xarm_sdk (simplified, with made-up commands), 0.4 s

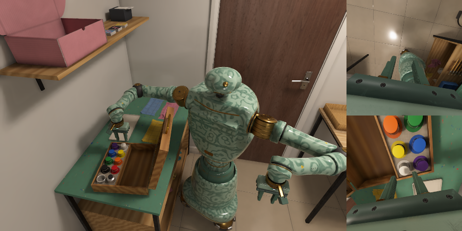R 439 -448 909, -1 -1 -100, 51 -86 0, 41. L 344 369 947, 0 0 -100, 37 -93 0, 41. Base. Camera 944 355 1750, -63 -50 -60, -61 79 -2
right.set_servo_cartesian([438.9, -447.9, 909.3, 180.0, 0.8, 30.5])
right.set_gripper_position(317)
left.set_servo_cartesian([343.8, 369.4, 947.4, 179.9, 0.2, 21.4])
left.set_gripper_position(320)
base.move(0.0, 0.0, 0.0)

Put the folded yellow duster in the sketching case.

right.set_servo_cartesian([438.8, -447.9, 909.0, 180.0, 0.8, 30.5])
left.set_servo_cartesian([343.9, 369.4, 947.4, 179.9, 0.2, 21.4])
